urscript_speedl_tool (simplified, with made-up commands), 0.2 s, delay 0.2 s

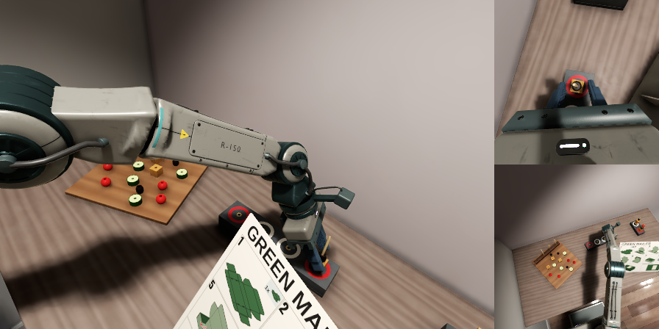R 185 474 335, 46 87 -20, -40 1 -92, 43. Base. Camera 547, 5 61 79, 100 -8 0

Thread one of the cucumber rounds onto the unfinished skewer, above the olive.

speedl(in_tool([-0.001, -0.004, -0.024, 0.00, 0.00, 0.00]), a=5)
rq_move(155)
set_base([0.000, 0.000, 0.00])
